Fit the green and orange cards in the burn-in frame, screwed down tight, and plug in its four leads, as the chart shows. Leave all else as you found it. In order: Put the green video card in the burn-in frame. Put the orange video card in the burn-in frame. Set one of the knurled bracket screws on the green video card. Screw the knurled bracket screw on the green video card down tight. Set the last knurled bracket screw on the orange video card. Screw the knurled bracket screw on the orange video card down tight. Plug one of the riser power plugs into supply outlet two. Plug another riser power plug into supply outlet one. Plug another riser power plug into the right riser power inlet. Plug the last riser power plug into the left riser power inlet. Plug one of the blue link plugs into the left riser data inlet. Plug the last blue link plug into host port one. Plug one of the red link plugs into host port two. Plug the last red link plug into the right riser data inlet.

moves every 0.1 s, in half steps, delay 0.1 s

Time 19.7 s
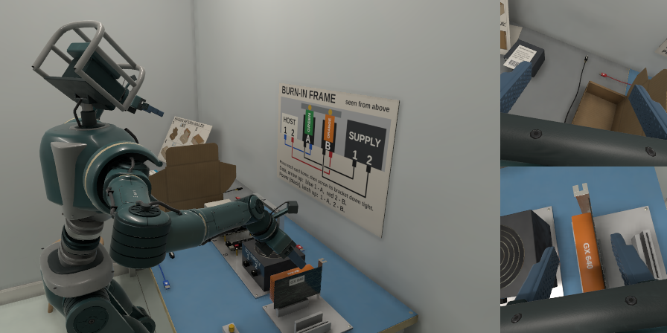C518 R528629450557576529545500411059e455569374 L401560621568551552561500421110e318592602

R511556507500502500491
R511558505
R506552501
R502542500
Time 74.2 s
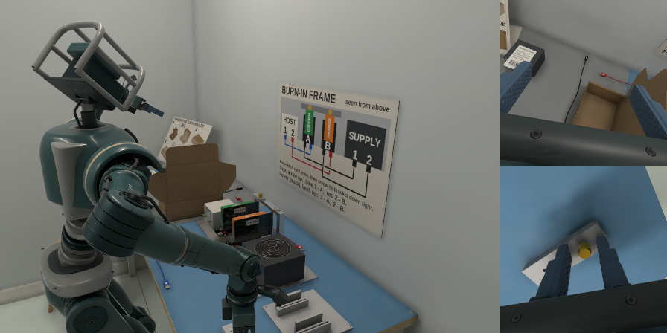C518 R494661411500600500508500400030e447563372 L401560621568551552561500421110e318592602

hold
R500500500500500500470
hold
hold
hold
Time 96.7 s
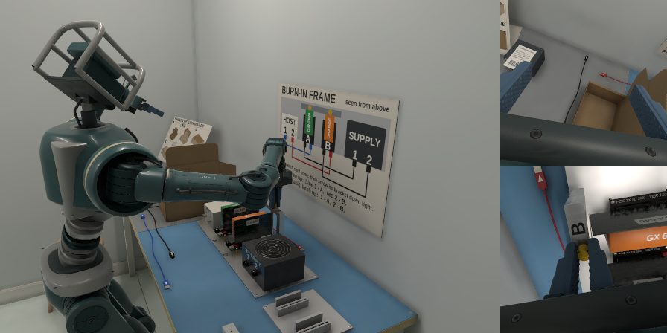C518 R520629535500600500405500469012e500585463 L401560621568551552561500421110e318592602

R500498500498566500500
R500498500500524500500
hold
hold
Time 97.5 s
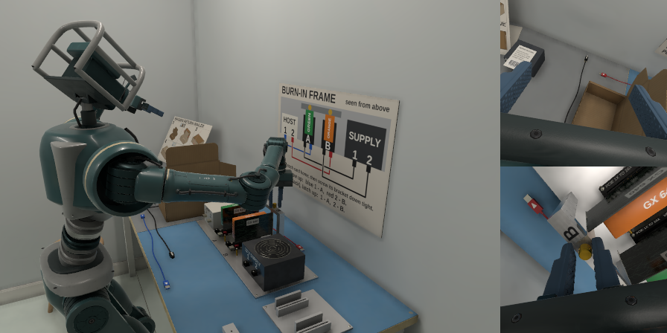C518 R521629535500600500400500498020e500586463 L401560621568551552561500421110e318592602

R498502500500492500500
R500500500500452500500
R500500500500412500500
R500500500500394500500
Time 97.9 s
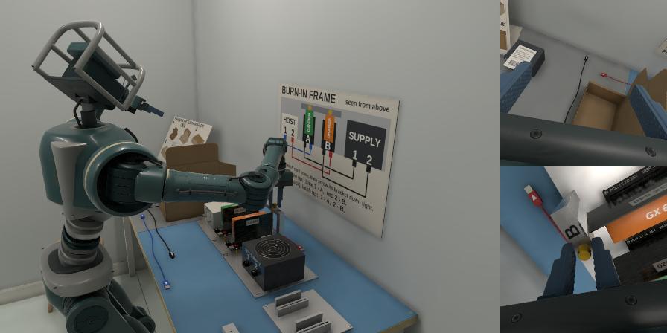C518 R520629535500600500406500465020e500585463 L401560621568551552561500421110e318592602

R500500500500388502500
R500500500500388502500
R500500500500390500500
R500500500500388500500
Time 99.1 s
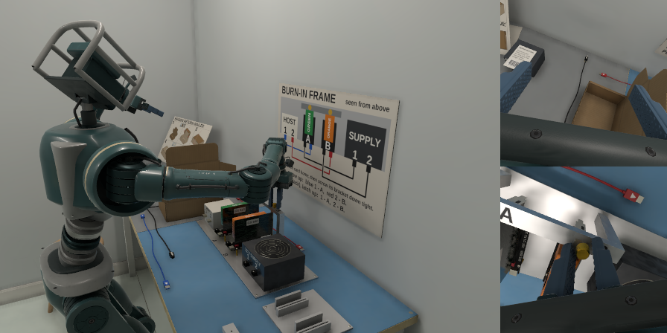C518 R520629535500600500596500473020e501581462 L401560621568551552561500421110e318592602

R500500500500388502500
R500500498500388502500
R500500500500388502500
R500500500500390500500
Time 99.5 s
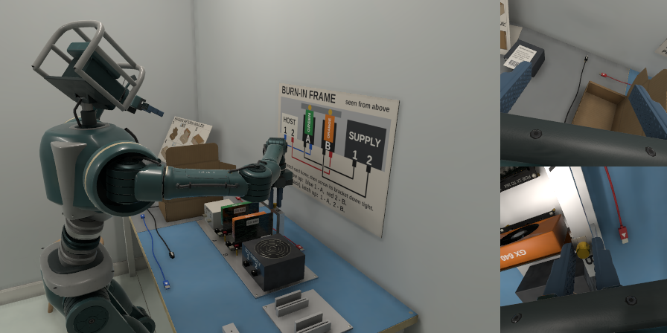C518 R520629534500600500584500554020e501580462 L401560621568551552561500421110e318592602

R500500500500390500500
R500498500500388502500
R500498500500388502500
R500500500500390502500
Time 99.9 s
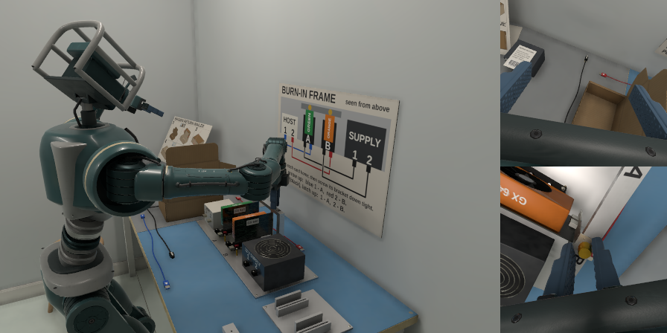C518 R520629534500600500517500599020e501579462 L401560621568551552561500421110e318592602

R500502500500390502500
R500500500500388502500
R500500500500390502500
R500500500500390500500
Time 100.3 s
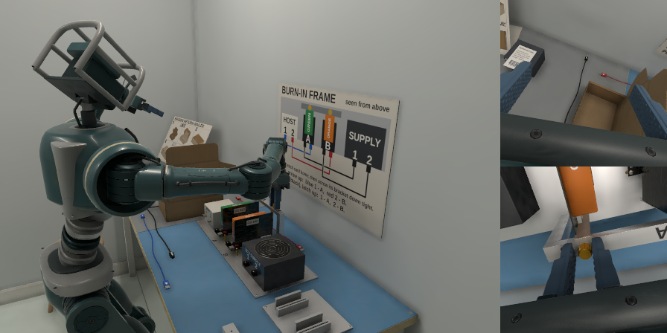C518 R520629534500600500439500579020e501578462 L401560621568551552561500421110e318592602

R500500500500396500500
R500500500500436500500
R500500500500478500500
hold
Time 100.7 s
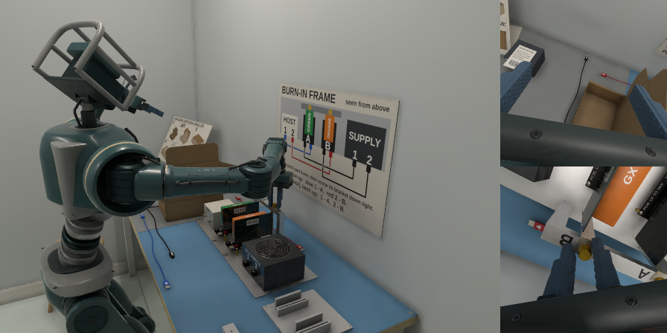C518 R520629535500600500408500540020e501578462 L401560621568551552561500421110e318592602

hold
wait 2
R502498502
hold
hold
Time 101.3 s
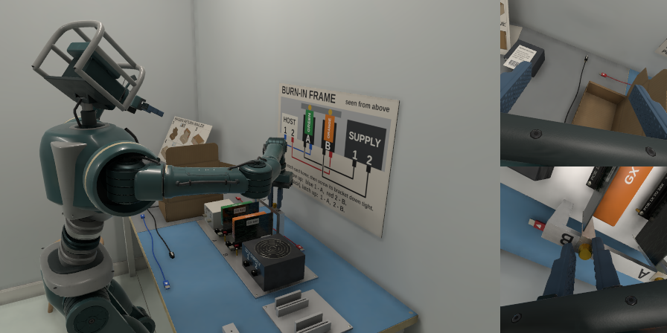C518 R521629535500600500408500540020e501578462 L401560621568551552561500421110e318592602

hold
R500500500500500500480
hold
hold
R504500498500500500500
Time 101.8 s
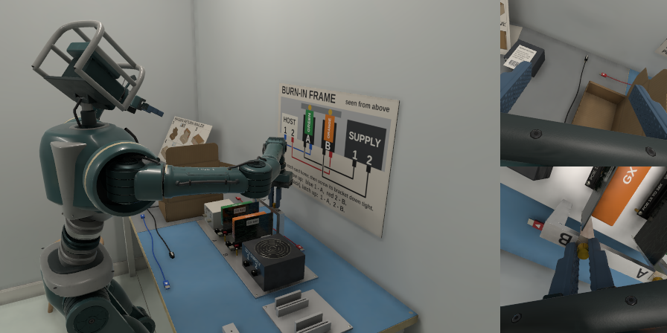C518 R520629535500600500408500540012e501578462 L400560621568551552561500421110e318592602

R502500498500524500500
R502502498500570500500
R504502498500600498500
R504502498500610498500
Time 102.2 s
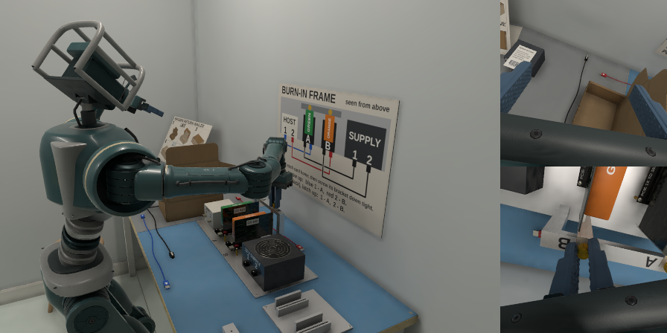C518 R520629535500600500434500575012e501578462 L400560621568551552561500421110e318592602

R504502498500612498500
R504502498498614498500
R504502498498612498500
R504502498498612498500
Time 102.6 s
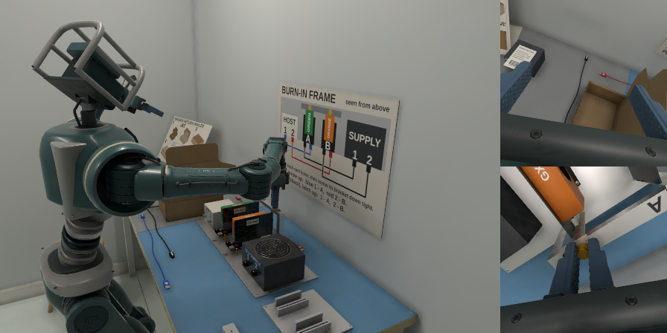C518 R520629535499600500522500598012e501579462 L400560621568551552561500421110e318592602

R504502498500612498500
R504502498498612498500
R504502498498612498500
R504502498498612496500
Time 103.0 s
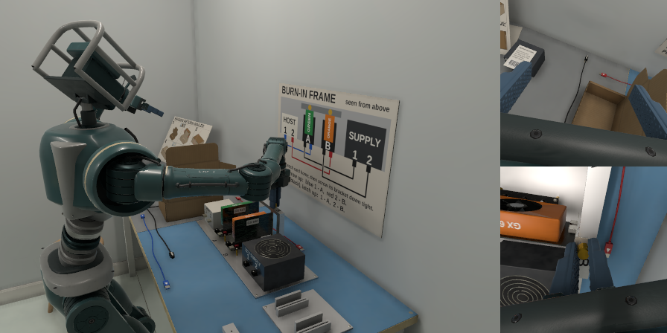C518 R520629535499600501581500558012e501580462 L400560621568551552561500421110e318592602

R504502498498612498500
R502502498500612498500
R502502498500612498500
R502502498498612498500
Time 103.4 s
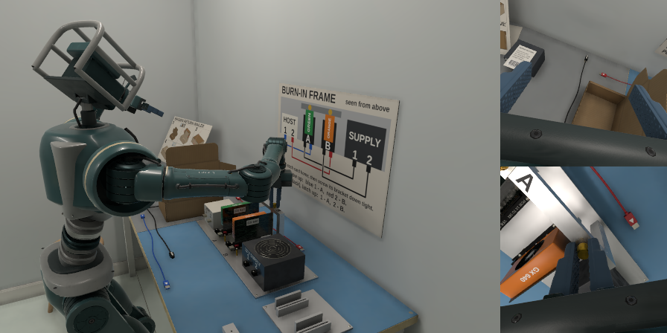C518 R520629535500600501598500479012e501581462 L401560621568551552561500421110e318592602

R504502498498612498500
R502500498500610498500
R502500498500610498500
R502500498498612498500
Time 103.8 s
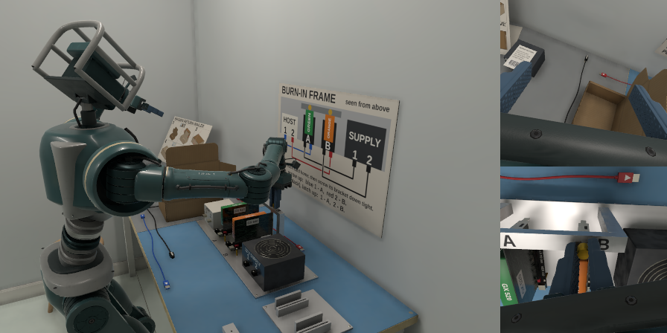C518 R520629535500600501549501413012e501582462 L401560621568551552561500421110e318592602

R502500498498610498500
R502500498498610498500
R502500498498612498500
R502500498498612498500
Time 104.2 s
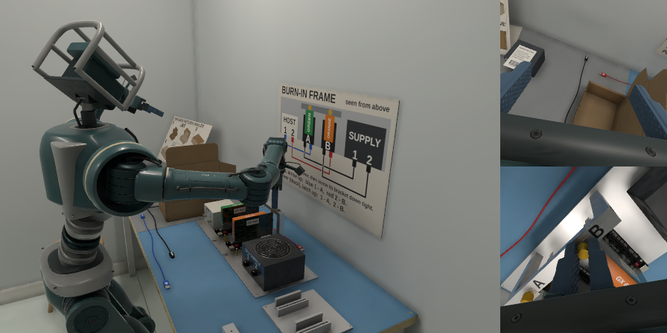C518 R520629535500600500469500405012e500583463 L401560621568551552561500421110e318592602

R502500498498612498500
R502500498498610498500
R502500498498612498500
R502500498498612498500
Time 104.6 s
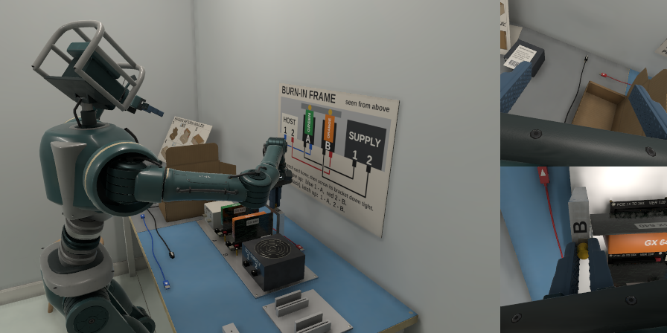C518 R520629535500600500405500469012e500585463 L401560621568551552561500421110e318592602

R502500498498586498500
R502500498500542498500
R502500498500512500500
hold
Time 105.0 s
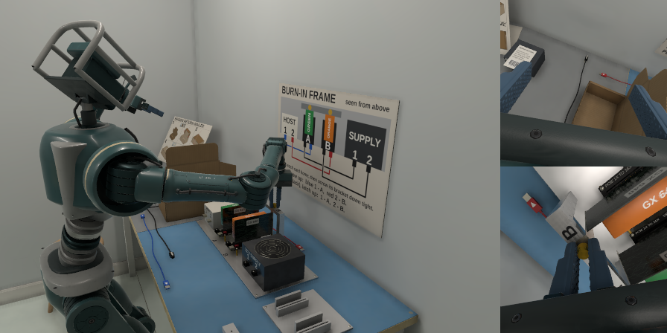C518 R520629535500600500400500498012e500586463 L401560621568551552561500421110e318592602

hold
R502500498500498500510
R502500498500498500508
hold
hold
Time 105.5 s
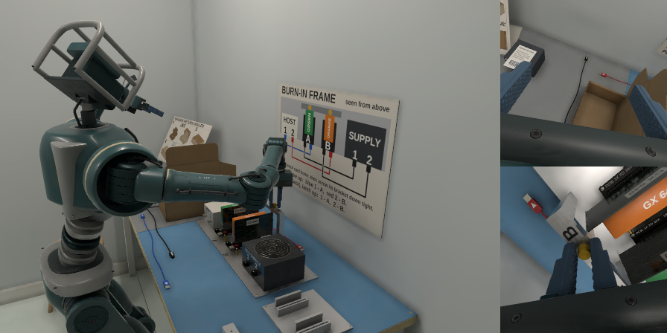C518 R521629534500600500400500498020e500586463 L401560621568551552561500421110e318592602

R500500502500474500500
R500500502500430500500
R500500500500400500500
R500500498500390502500
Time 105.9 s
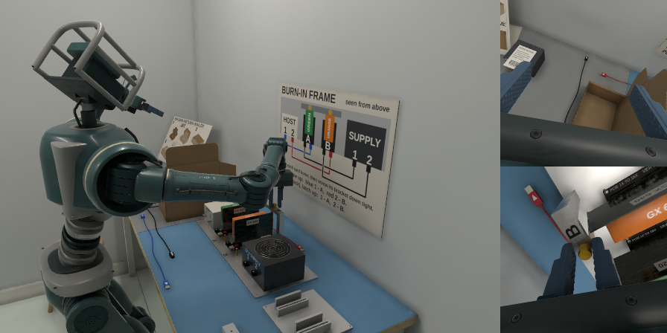C518 R521629535500600500406500465020e500585463 L401560621568551552561500421110e318592602

R500500500500388502500
R500500500500390500500
R500500500500390500500
R500500500500388502500
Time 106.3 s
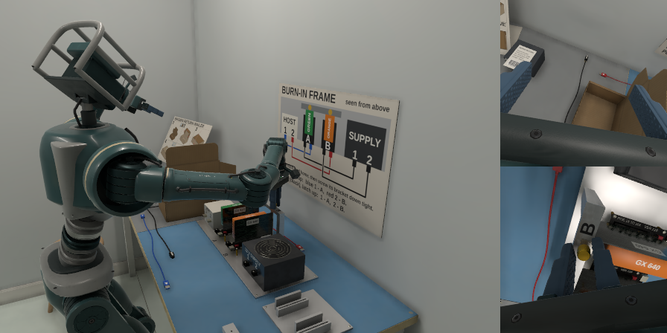C518 R520629535500600500463500407020e500583463 L401560621568551552561500421110e318592602

R500500500500388502500
R500500500500390500500
R500500500500390500500
R500500500500388502500
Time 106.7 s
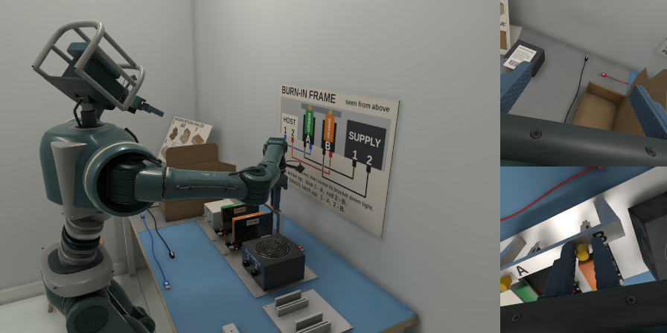C518 R521629535500600500544500410020e501582463 L401560621568551552561500421110e318592602

R500500500500388502500
R500500500500388502500
R500500500500388502500
R500500500500390502500
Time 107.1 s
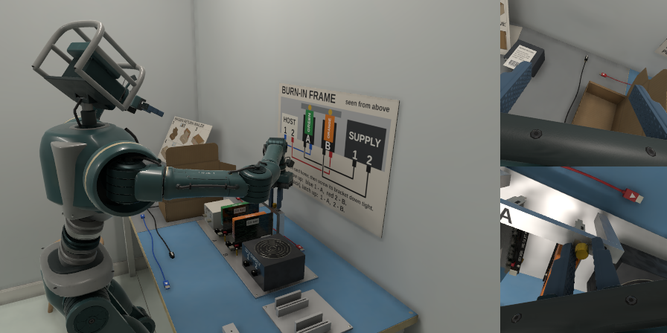C518 R521629535500600500596500473020e501580463 L401560621568551552561500421110e318592602

R500500500500388502500
R500500500502390502500
R500500500502390502500
R500500500500390500500
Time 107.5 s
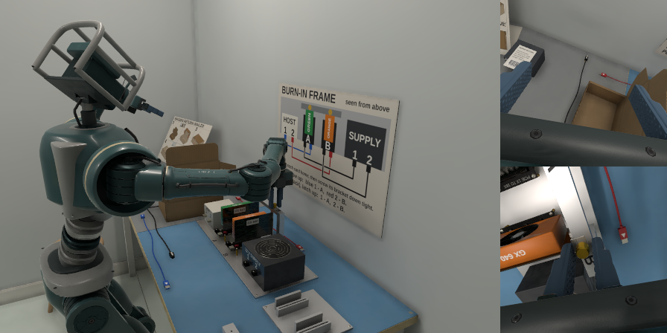C518 R521629535500600500585500553020e501580462 L401560621568551552561500421110e318592602

R500500500500390500500
R500500500500388502500
R500498500500388502500
R500500500500390500500
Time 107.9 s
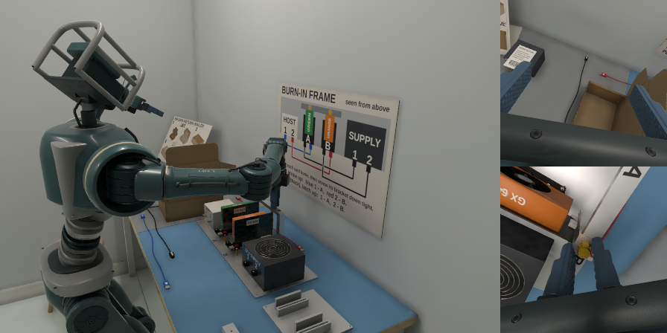C518 R521629534500600500517500598020e501579462 L401560621568551552561500421110e318592602

R500500500500388500500
R500500500500388502500
R500500500500390502500
R500500500500390502500
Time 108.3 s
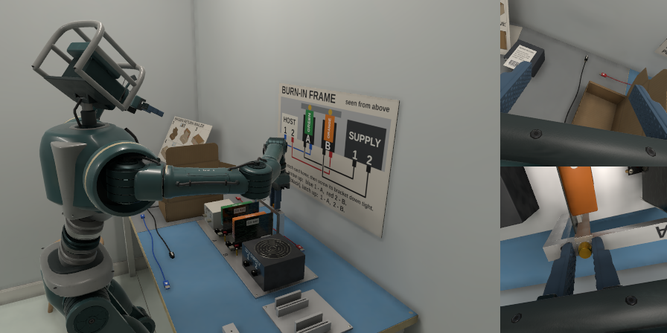C518 R521629535500600500439500579020e501578462 L401560621568551552561500421110e318592602

R500500500500412500500
R500500500500458500500
R500500500500490500500
hold
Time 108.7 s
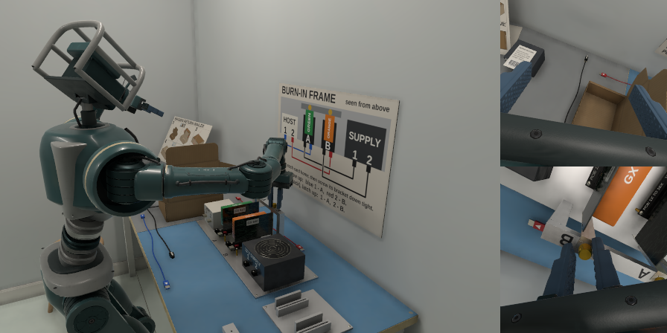C518 R520629534500600500408500540020e501578462 L401560621568551552561500421110e318592602

hold
R500500500500500500480
hold
hold
hold
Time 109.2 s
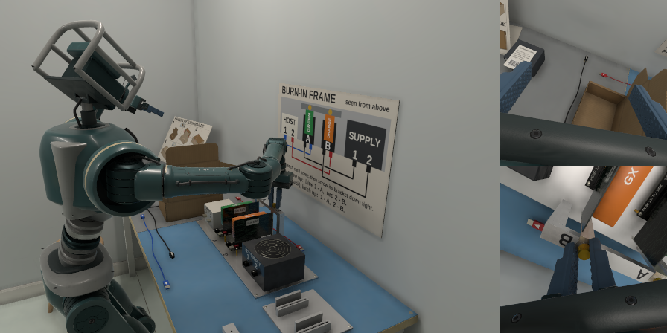C518 R520629535500600500408500539012e501578462 L400560621568551552561500421110e318592602

hold
hold
R504500500500526498500
R504500500498570498500
R504500500498602498500
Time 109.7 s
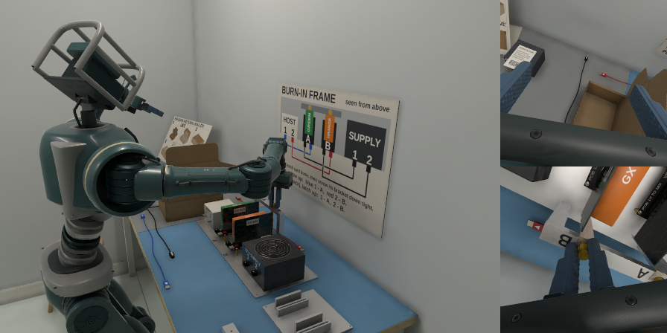C518 R520629535500600500415500552012e501578462 L400560621568551552561500421110e318592602

R504500500500612498500
R504500500500612498500
R504500498500612496500
R504500498500612496500
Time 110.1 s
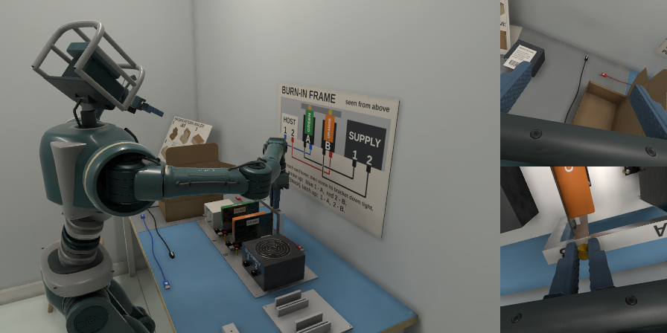C518 R520629535499600500480500598012e501579462 L400560621568551552561500421110e318592602

R504500498498614498500
R504500498498614498500
R504500498498612498500
R504500498498612498500
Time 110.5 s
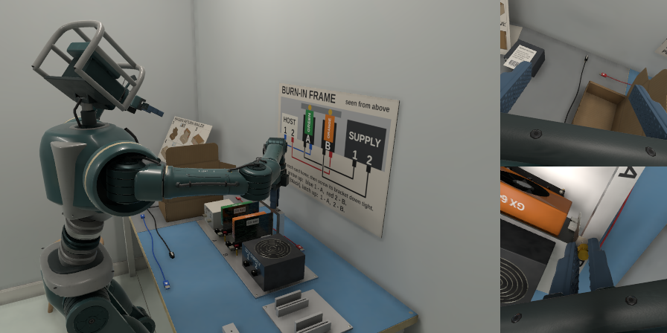C518 R520629535499600500559500581012e501579462 L401560621568551552561500421110e318592602

R504500498498612498500
R504500496498612498500
R504500496498612498500
R504500496498614498500
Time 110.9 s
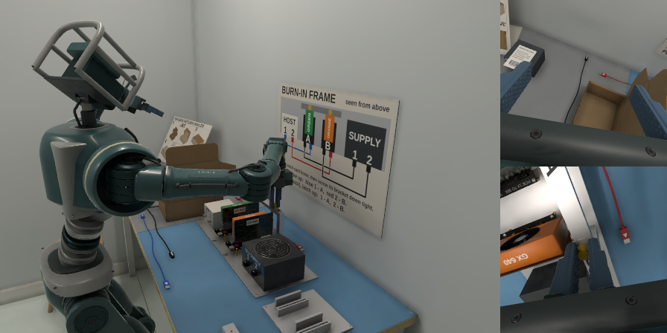C518 R520629535499600501599501511012e501580462 L401560621568551552561500421110e318592602

R504500496498614498500
R502500496498614498500
R502500496498614498500
R502500496498612498500
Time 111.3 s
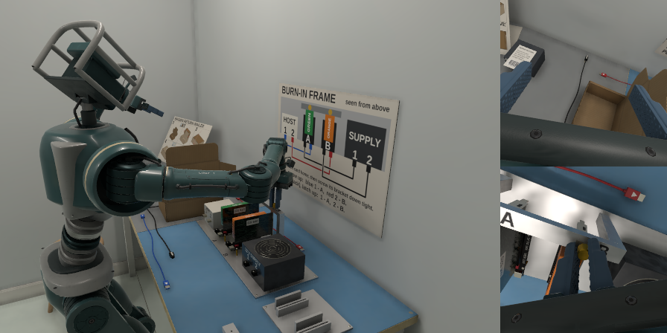C518 R520629535500600501574501433012e501581462 L401560621568551552561500421110e318592602

R502500498498612498500
R502500498498614498500
R502500498498614498500
R502500498498610498500
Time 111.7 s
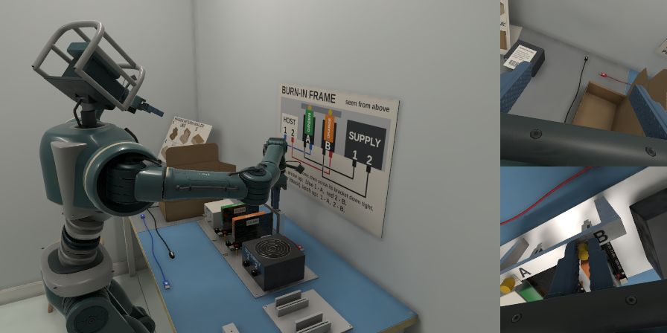C518 R520629535500600500499500400012e500583463 L401560621568551552561500421110e318592602

R502500498498610498500
R502500498498610498500
R502500498498612498500
R502500498500612498500
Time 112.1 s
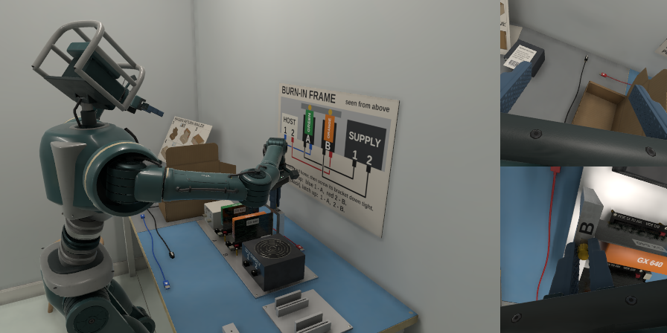C518 R520629535500600500426500433012e500584463 L401560621568551552561500421110e318592602

R502500500500612498500
R502500500498586498500
R502500500500542500500
hold
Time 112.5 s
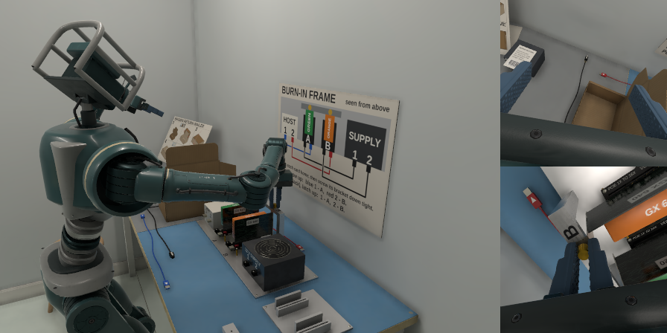C518 R520629535500600500400500496012e500585463 L401560621568551552561500421110e318592602

R502500500500500500500
hold
R502500500500498500510
R502500500500498500508
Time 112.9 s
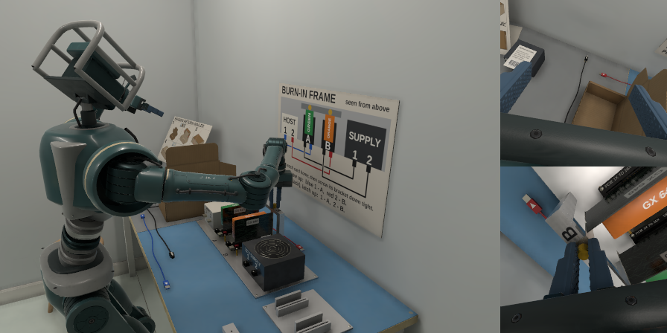C518 R520629535500600500400500498012e500585463 L401560621568551552561500421110e318592602

hold
hold
R500500500500476500500
R500500500500432500500
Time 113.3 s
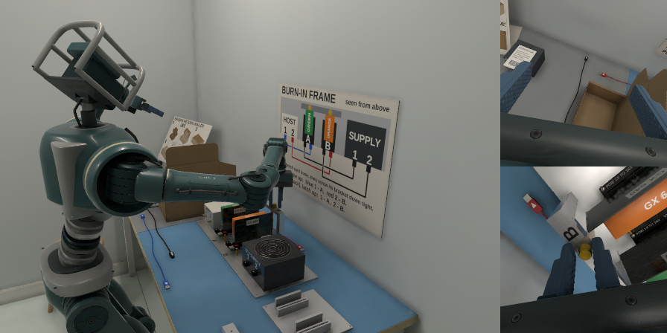C518 R521629535500600500400500496020e500585463 L401560621568551552561500421110e318592602

R500500500500400500500
R500500500500390502500
R500500500500388502500
R500500500500388500500
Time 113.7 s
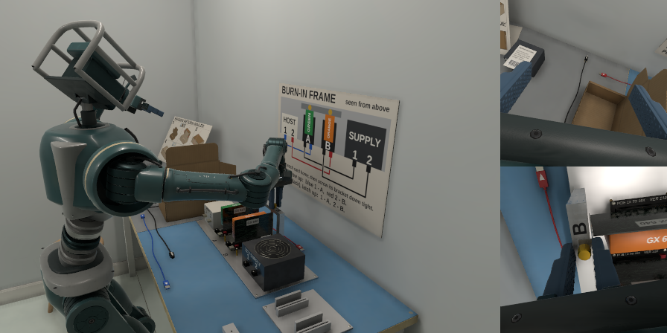C518 R521630535500600500436500423020e500584463 L401560621568551552561500421110e318592602

R500500500500388500500
R500500500500388502500
R500500500500390502500
R500500500500390502500
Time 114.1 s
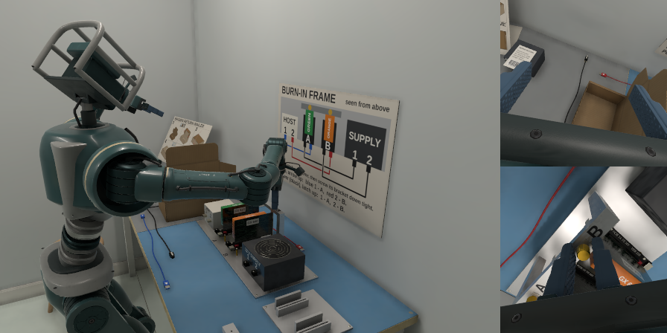C518 R521630535500600500505500400020e501582463 L401560621568551552561500421110e318592602

R500500500500390500500
R500500500500388500500
R500498500500388502500
R500498500500390502500
